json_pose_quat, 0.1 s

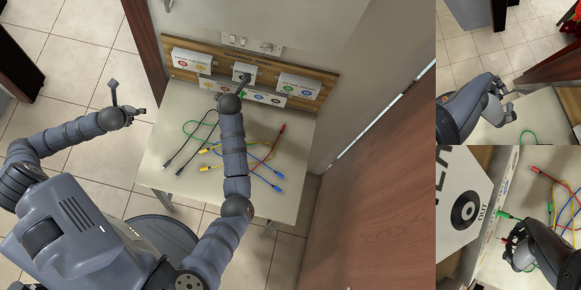R 646 48 85, 19 76 -62, 18 -65 -74, 0, tips 17 39 105, 18 59 109, 7 45 62, -10 43 56, -22 42 51. L 462 252 101, 62 -35 -70, 19 -80 57, 11, tips 17 -29 107, 17 -65 108, 7 -43 74, -10 -40 66, -21 -39 59. Base. Camera 150 -266 1368, 26 17 -95, 54 -84 0
{"right": {"position": [0.646, 0.048, 0.085], "rotation": [0.417, -0.899, -0.043, -0.126], "gripper": 0.000, "thumb": [0.017, 0.039, 0.105], "index": [0.018, 0.059, 0.109], "middle": [0.007, 0.045, 0.062], "ring": [-0.010, 0.043, 0.056], "little": [-0.022, 0.042, 0.051]}, "left": {"position": [0.462, 0.252, 0.101], "rotation": [0.256, 0.902, 0.190, 0.292], "gripper": 0.011, "thumb": [0.017, -0.029, 0.107], "index": [0.017, -0.065, 0.108], "middle": [0.007, -0.043, 0.074], "ring": [-0.010, -0.040, 0.066], "little": [-0.021, -0.039, 0.059]}, "base": [0.000, 0.000, 0.000]}

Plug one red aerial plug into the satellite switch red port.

{"right": {"position": [0.647, 0.048, 0.083], "rotation": [0.416, -0.900, -0.043, -0.127], "thumb": [0.022, 0.064, 0.086], "index": [0.026, 0.030, 0.085], "middle": [0.007, 0.045, 0.063], "ring": [-0.011, 0.043, 0.056]}, "left": {"rotation": [0.257, 0.902, 0.189, 0.292], "gripper": 0.010, "thumb": [0.018, -0.028, 0.106], "middle": [0.007, -0.043, 0.075], "little": [-0.021, -0.040, 0.059]}}
